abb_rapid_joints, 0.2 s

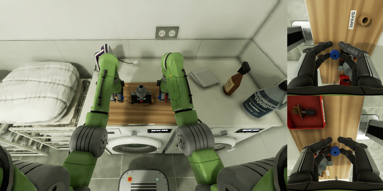R joints -10 -6 80 39 120 148 -50, 523 -120 145, 0 0 -100, -100 -1 0, 12, tips 18 -14 146, 18 14 145, -18 20 146, -18 -20 147. L joints -7 -9 82 41 60 -148 -113, 519 147 145, 1 0 -100, 100 1 1, 13, tips 18 16 145, 18 -14 145, -18 -20 147, -18 19 147. Torso joints 801. Base. Head 0 54. Camera 103 0 742, 58 0 -81, 0 -100 0
T_ROB_R: MoveAbsJ [-9.9,-6.3,80.1,38.9,120.2,147.7,-50.3], vmax, fine, tool0;
T_ROB_R: g_MoveTo 12.5;
T_ROB_R: Set_thumb [18.4,-14.2,145.6];
T_ROB_R: Set_index [18.4,14.3,145.4];
T_ROB_R: Set_middle [-18.4,20.1,146.3];
T_ROB_R: Set_ring [-18.4,-19.8,146.6];
T_ROB_L: MoveAbsJ [-6.8,-9.0,81.7,40.5,59.9,-148.1,-112.8], vmax, fine, tool0;
T_ROB_L: g_MoveTo 13.4;
T_ROB_L: Set_thumb [18.4,15.5,145.5];
T_ROB_L: Set_index [18.4,-13.9,145.2];
T_ROB_L: Set_middle [-18.4,-20.1,146.7];
T_ROB_L: Set_ring [-18.4,19.5,146.7];
Set_torso [800.6];
Set_base [0.0,0.0,0.0];
Set_head [-0.1,54.4];

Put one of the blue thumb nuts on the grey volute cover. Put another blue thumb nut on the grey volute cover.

T_ROB_R: MoveAbsJ [-12.2,6.7,73.0,32.8,120.2,147.7,-48.0], vmax, fine, tool0;
T_ROB_R: Set_thumb [18.3,-14.6,146.0];
T_ROB_R: Set_index [18.4,14.7,144.8];
T_ROB_R: Set_middle [-18.4,16.2,145.1];
T_ROB_R: Set_ring [-18.4,-15.8,145.3];
T_ROB_L: MoveAbsJ [-9.1,3.3,76.7,32.7,59.5,-147.5,-110.9], vmax, fine, tool0;
T_ROB_L: g_MoveTo 13.3;
T_ROB_L: Set_thumb [18.4,15.3,145.9];
T_ROB_L: Set_index [18.4,-14.3,145.8];
T_ROB_L: Set_middle [-18.4,-14.6,144.7];
T_ROB_L: Set_ring [-18.4,14.6,144.7];
Set_base [-0.1,0.1,0.0];
